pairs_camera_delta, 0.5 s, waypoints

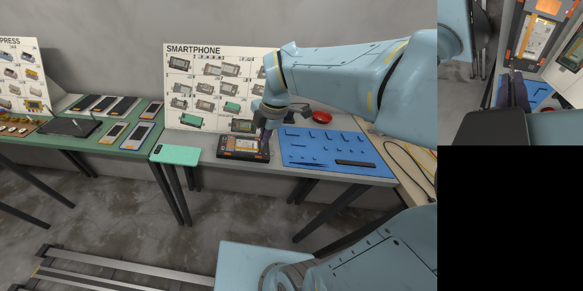R 135 -22 475, 0 70 72, -30 -68 66, 7. Base. Head 8 46. Camera 426, 0 -70 -72

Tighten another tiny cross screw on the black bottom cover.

position x=-1 y=+4 z=+5 rotation rx=+0.2 ry=+22.4 rz=+23.3 grip=-6 | base forward=+0 left=+0 turn_left=+0.0
